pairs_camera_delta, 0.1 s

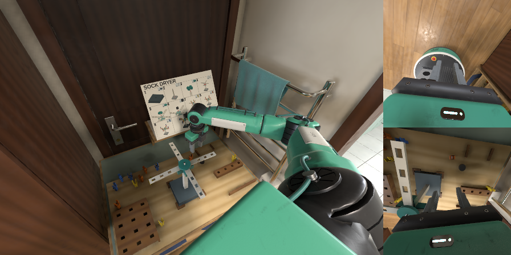R 23 98 837, -1 75 66, 71 -46 53, 46. L -290 956 359, 0 75 66, -63 -51 58, 30. Base. Head -38 42. Camera 1658, 0 -75 -66

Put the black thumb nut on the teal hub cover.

R: position x=+15 y=+22 z=+59 rotation rx=+0.4 ry=-18.3 rz=-16.3 | L: position x=+0 y=+0 z=+0 | base forward=+0 left=+0 turn_left=+0.0 | head pan=+0.1 tilt=+0.1
